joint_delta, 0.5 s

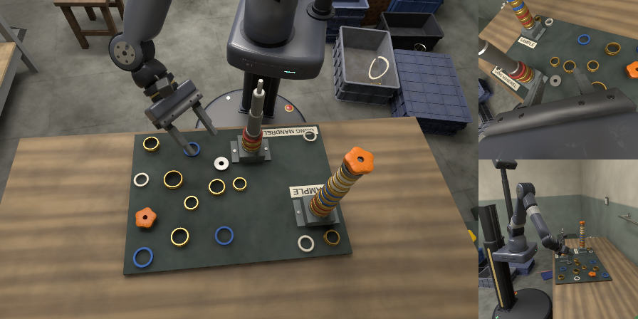R joints 34 44 97 -121 -62 -135, 494 -92 121, 39 65 -65, 86 -50 1, 60. Torso joints 510. Base. Camera 820 31 674, -47 -5 -88, -18 98 4

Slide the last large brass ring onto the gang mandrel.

R517606380538539538500 B500500500
